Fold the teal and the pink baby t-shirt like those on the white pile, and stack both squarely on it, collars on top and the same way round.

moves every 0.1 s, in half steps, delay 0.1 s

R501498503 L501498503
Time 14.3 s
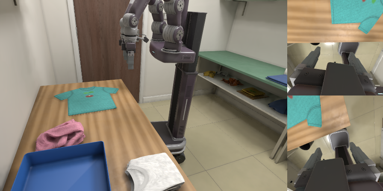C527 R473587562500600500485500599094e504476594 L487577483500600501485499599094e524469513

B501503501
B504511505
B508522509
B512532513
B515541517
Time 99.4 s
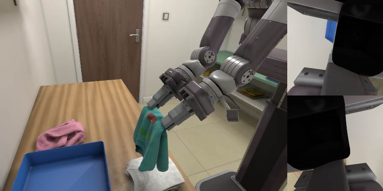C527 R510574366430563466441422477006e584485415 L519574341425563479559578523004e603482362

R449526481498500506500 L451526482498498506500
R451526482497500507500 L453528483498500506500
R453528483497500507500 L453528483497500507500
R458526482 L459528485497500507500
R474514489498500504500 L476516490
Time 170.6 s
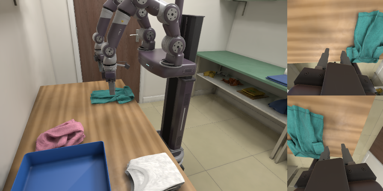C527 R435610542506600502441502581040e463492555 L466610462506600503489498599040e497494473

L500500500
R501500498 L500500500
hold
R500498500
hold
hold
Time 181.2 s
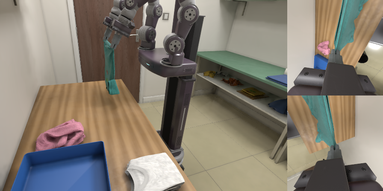C527 R443552534459590484416456468004e514468580 L465553480459590484584544532003e548468489

hold
hold
hold
hold
hold
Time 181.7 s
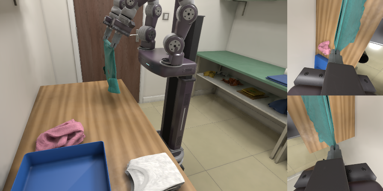C527 R443552534460590484416456468004e515467580 L464553480459590484584544532003e548467489

hold
hold
hold
hold
hold
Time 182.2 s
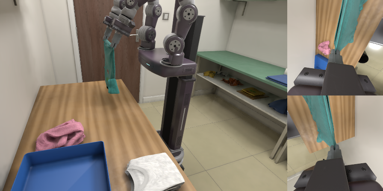C527 R443552534460590484416457468004e515467580 L464553480459590484584544532003e548467489

hold
hold
hold
hold
hold
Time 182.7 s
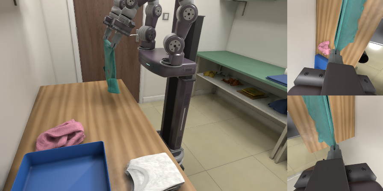C527 R443552534460590484416457468004e515467580 L464553480459590484584544532003e548467489

hold
hold
hold
hold
hold
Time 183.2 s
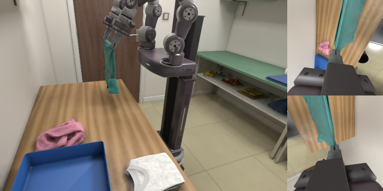C527 R443552534460590484416457468004e515467580 L464553480459590484584544532003e548467489

hold
hold
hold
hold
hold
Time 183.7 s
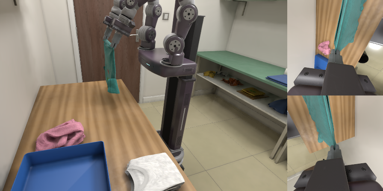C527 R443552534460590484416457468004e515467580 L464553480459590484584544532003e548467489

hold
hold
hold
hold
hold
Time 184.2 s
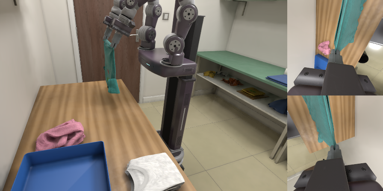C527 R443552534460590484416457468004e515467580 L464553480459590484584544532003e548467489

hold
B494500500
B481500500
B466500500
B454500500
B446500500
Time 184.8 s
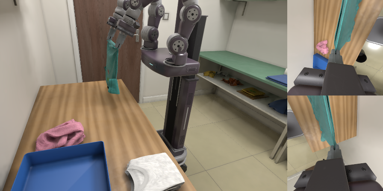C527 R452553538460590484416457468004e522467583 L473553483460590485584543532003e556467492

B443500499
B445500499
R494502498 B452500500
B462500500
B477500500
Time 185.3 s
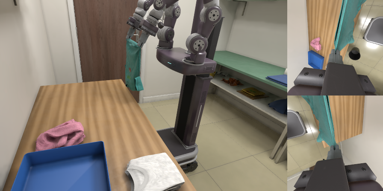C527 R480552549459590484416456468004e549467593 L502552495459590484584544532003e583467502

B491500500
hold
hold
hold
hold
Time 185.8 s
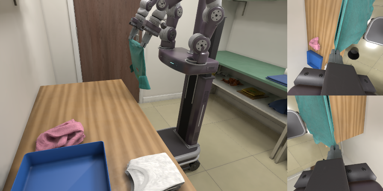C527 R482553550460590484416457468004e555467595 L503553495459590485584543532003e588467504

hold
hold
hold
R498500499 L498500499
R500502500 L500502500
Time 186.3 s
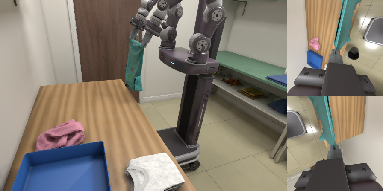C527 R483552550460590484416456468004e555467596 L504553496459590485584544532003e588467504

R500520500502500496500 L500520500502500496500
R500540500503500493500 L500540500503500493500
R494550498504500491500e458494470 L497550497504500491500
R493552497504500491500e452494465 L493550497504500491500e470498500
R493550497504500491500e474498480 L493550497502500490500e442500500
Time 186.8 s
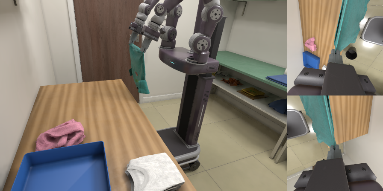C527 R483561550465593486414462467004e549467591 L504561496464592487586538533003e582467504

R494550498504500491500e455508468 L493550495502500490500e461498499
R493548497504500491500e470502479 L493550497504500491500e441508497
R491548496504500491500e449510466 L491548496504500491500e462504497
R489548495504500491500e468504478 L489548495502500490500e440514494
R489548495504500491500e448516468 L489548495502498490500e462506497
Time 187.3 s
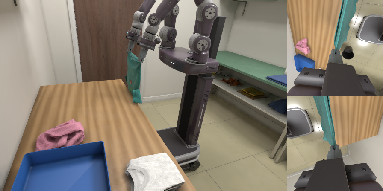C527 R480575549473596490411471466004e536469582 L501575495473596490589529534003e567470504

R487548495503500493500e467504480 L487550495504498491500e440520492
R485550494503500493500e445522466 L485548494503500493500e463508495
R481550494503500493500e464510478 L482548492503500493500e438526492
R478550491503500493500e444532468 L478550491503500493500
R474548489504500491500 L473550491503500493500
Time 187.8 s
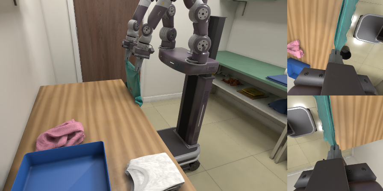C527 R476588547480598492409479465004e522475574 L497587493480598492591521536003e550476501

R472548490504500491500 L472548490503500493500
R472546490503500493500 L470546488503500493500
R470542490502500494500 L470542488501500492500
R470540488503500493500 L470540488501500492500
R470540488503500493500 L470538488503500493500
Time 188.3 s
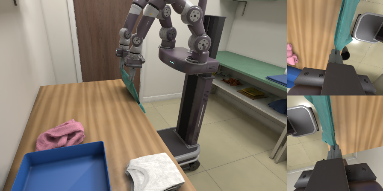C527 R467602544489599496407489464004e507486566 L488602489490599496593511536003e533486498

R470536490502500494500 L470536490502500494500
R470534490502500496500 L470534488502500496500
R468530489501500498500 L469532487501500498500
R469530487501500498500 L468530489501500498500
R469530487502500496500 L468528489502500496500
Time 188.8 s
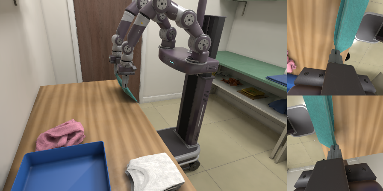C527 R458612540495600498407495464004e497497561 L479613486495600498593505536003e523498495

R466528488502500496500 L465528485502500496500
R464526487501500498500 L465528485
R462524486501500498500 L465524485501500498500
R462522486502500496500 L465522485502500496500
R466518488502500496500 L465520485500500496500
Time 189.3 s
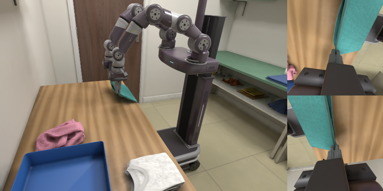C527 R449620537498600500407498464004e490509558 L470620482498600500593502536003e515509492

R480510492 L480512492
R494502498
L502496501
hold
L502498501
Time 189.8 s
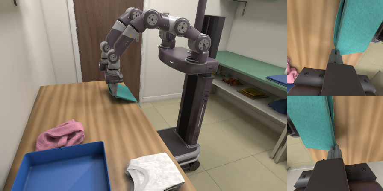C527 R444623535500600500407500464004e487515557 L465623480500600500593500536003e513515491

hold
hold
hold
hold
hold
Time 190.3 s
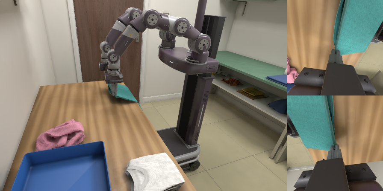C527 R444623535500600500407500464004e487515557 L465623480500600500593500536003e513515491

hold
hold
hold
hold
hold
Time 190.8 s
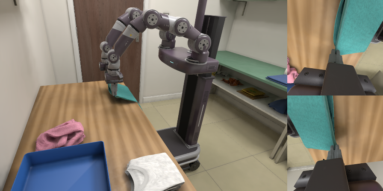C527 R444623535500600500407500464004e487515557 L465623480500600500593500536003e513515491

hold
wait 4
B504500500
B514500500
B526500500
B537500500
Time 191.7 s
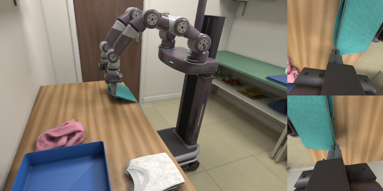C527 R443622534500600500407500464004e484515556 L464622480500600500593500536003e510516490

B546500499
B552499499
B554499499
B553500500
B549500500
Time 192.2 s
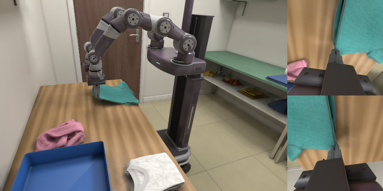C527 R418623525500600500407500464004e461515548 L439623471500600500593500536003e486516481

B542500500
B534500499
B523500499
B511500500
hold
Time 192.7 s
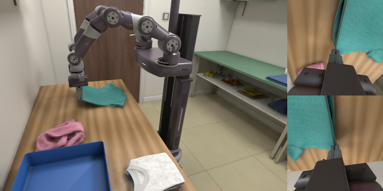C527 R398623518500600500407501464004e442514540 L419623463501600500593499536003e467515474

hold
hold
hold
hold
hold
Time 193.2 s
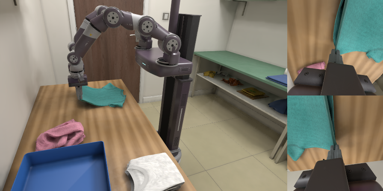C527 R398623518500600500407500464004e441515540 L419623463500600500593500536003e466515473

hold
hold
hold
R500512500 L500512500
R497526497 L499526497
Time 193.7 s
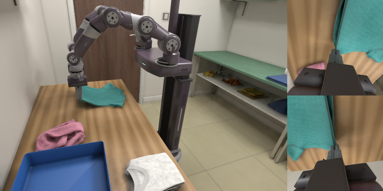C527 R398623518500600500407500464004e441515540 L419623463500600500593500536003e466515473

R497532497 L497532497
R497530497 L497530497
R496528498 L499528497
R498528499 L499530497
R499530497 L496530498
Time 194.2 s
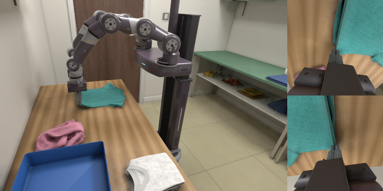C527 R397631517500600500407501464004e439522539 L418631462501600500593499536003e464523473

R497528497 L499528497
R498516499 L501516498
hold
R502498501
hold
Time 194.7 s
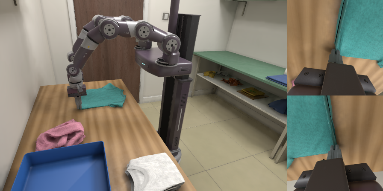C527 R396637516500600500407500464004e438528538 L417637462500600500593500536003e463528472

R502498501500500500508 L500498500500500500508
R496498498 L496498498
R493500497500500500514 L493500497500500500514
R491500496 L491500496
R491498496499500502511 L491498496499500502512
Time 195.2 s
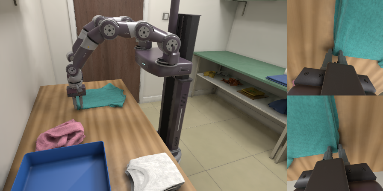C527 R395637516500600500407500464023e437529538 L416637462501600500593500536022e463529472

R494498500 L493498497
R494496500 L494496498
R493484501500502500500 L498484495500498500500
R494468504 L499468493500496500500
R494456508500504500500 L500456489500494500500
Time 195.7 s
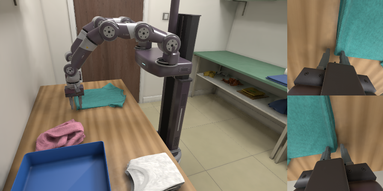C527 R392636515500600500406500465034e437529538 L414636460500600500593500536034e462530471

R495452513500506500500 L504452484500494500500
R496458516500514500500 L510460482500486500500
R499470519500524500500 L511470483500476500500
R502476522500530500500 L515476485500470500500
R505476524500532500500 L522476483500470500500
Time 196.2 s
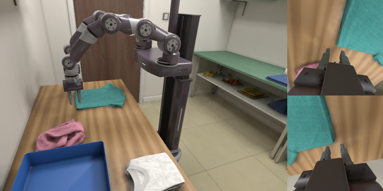C527 R391625519500600500403500475034e437521541 L415625456500600500588500548034e465521469

R510478528500530500500 L527476481500470500500
R515480532500530500497 L531478483500470500497
R518480536501530498500 L538480481500470500500
R520480536501530498500 L541482480500470500500
R522482540502530501500 L545484480501470498500
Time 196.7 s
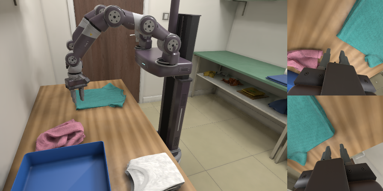C527 R393620526500600499400500502031e439513546 L421620452500600500573500569031e469513466

R525484545502530501500 L550484478501470498500
R528486546500530500500 L556484476500470500500
R531488550500530500500 L560488475500470500500
R534490553501528498500 L564490477500470500500
R537492557501530498500 L566492476500472500500
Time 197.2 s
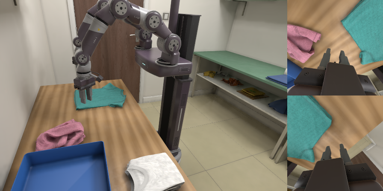C527 R400616539499600500406499533031e442504553 L436616445500600500547500588031e476504462

R541494558500530500500 L572492474500472500500
R541494558500528500500 L572494474501472498500
R527496539501518498500 L548498483501480498500
R509498515 L518500494
hold
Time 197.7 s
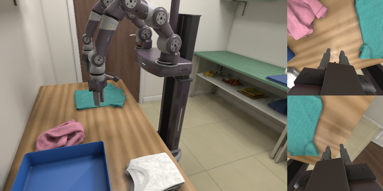C527 R409615553500600499417500556031e445498561 L453615439499600500524500597031e484498457

L500498500
hold
hold
Re504502500 L502496501e501502503
R502496501e508506501 Le507506505
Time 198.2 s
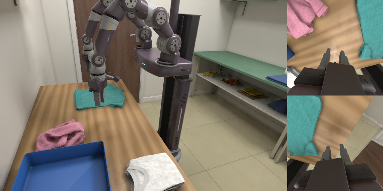C527 R409615553500600500417500556031e445498561 L453615439500600500524500597031e485498457

Re513508501 Le510510506
Re514510502 Le512510507
Re514512502 Le512510507
Re514512502 Le512512507
Re513512501 Le513514510
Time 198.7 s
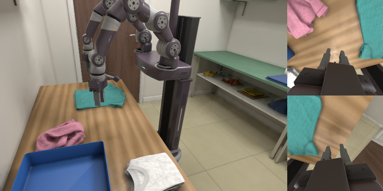C527 R409615553500600500417500555031e448500562 L453615439500600500524500597031e487500458

Re514512502 Le512514507
Re514514502 Le510512506
R502500501e512514503 Le511514509
Re512514503 Le511516509
Re514514502 L502500501e511516509
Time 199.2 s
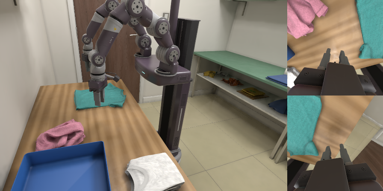C527 R409615553500600500417500555031e452503563 L453615439500600500524500597031e491503460

Re512512503 Le508514506
hold
hold
hold
hold
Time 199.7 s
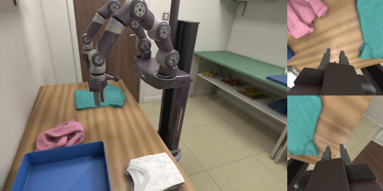C527 R409615553500600500417500555031e455506563 L453615439500600500524500597031e493505462

hold
R523500497493490501500 L514500523505510504500
R546502493487480501500 L526502548510522508500
R555502493483474499500 L530502554512526512500
R552504494481474499500 L528502553514526512500
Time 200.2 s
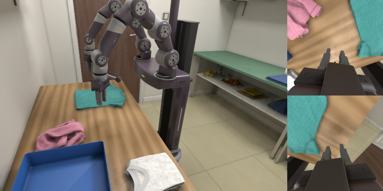C527 R414615552500600495413502549031e457504564 L456615444497600504532497595031e496504463

R547506491481474499500 L525506549513526510500
R545508491483474499500 L524508547513526510500
R542508492482474501500 L523508544514526512500
R542508492480474500500 L522510542515526511500
R540510493481474499500 L520510541515526511500
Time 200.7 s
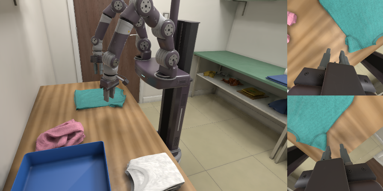C527 R426617550503598479404508526031e461502568 L462617457488598518554491584031e500502465

R535512493483474499500 L519510538515526511500
R533512494483474499500 L518512536512526512500
R533512494483474499500 L516514535512526512500e495514491
R531514493483474499500 L515514532515526511500e490516487
R528514494482474501500e483518510 L514514530513526510500e490518487
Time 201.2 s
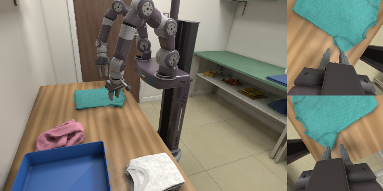C527 R436621548511593465401511500031e461505571 L466621467484593533574489567031e501505464

R524516495485476505500 L511516526510524513500
R524518495487478505500 L510518524507522514500
R524522495487480505500 L510522522505520513500
R519524495488480508500 L510524522505520513500
R517528496488480508500 L508528518505520515500
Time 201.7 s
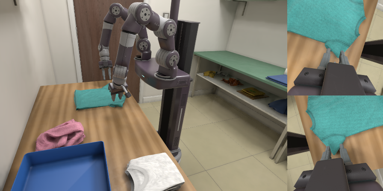C527 R443626546517588455403507477031e457510573 L469626474483588544588493548031e499510461

R515528495489482506500 L506526516504518512500
R510516498492490503500 L504516510501510507500
R504504500497496503500
hold
hold
